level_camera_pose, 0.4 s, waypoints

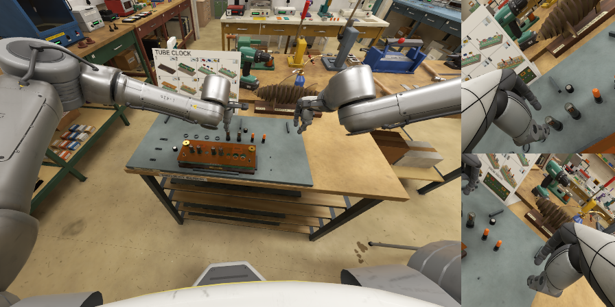R 243 389 452, 0 100 0, -6 0 100, 10, tips 15 32 134, 17 70 135, 7 47 80, -11 43 71. L -12 447 533, -1 100 -1, -14 -1 -99, 17, tips 15 -27 134, 16 -73 135, 7 -47 80, -11 -43 72. Base. Head -4 50. Camera 556, 0 77 64, 100 0 0
R561597363500600500494500600010t500500500i500500500m500500500r500500500 L497612383499600499486499401017t500500500i500500500m500500500r500500500 B500500500 E500500

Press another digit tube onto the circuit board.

R561597363500600500495500600011 L497615384500600500486500401016t500499500i501499501r500500499
